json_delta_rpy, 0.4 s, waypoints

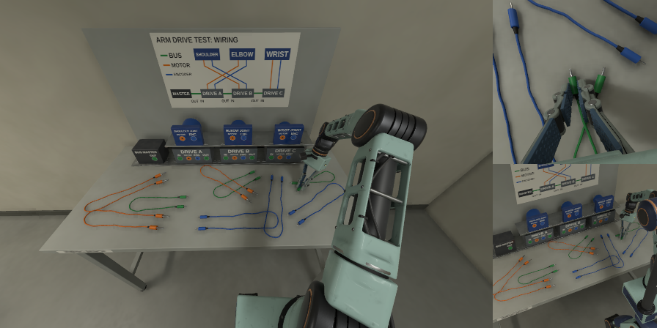R 563 -104 24, -18 23 -96, 78 63 0, 12. Base. Camera 3 139 664, 74 3 -67, 4 -100 0

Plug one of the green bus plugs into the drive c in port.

{"arm": {"position": {"x": 2.4, "y": 4.4, "z": 25.9}, "rotation": {"roll": -0.8, "pitch": 0.0, "yaw": -2.3}, "grip": 0.00}}
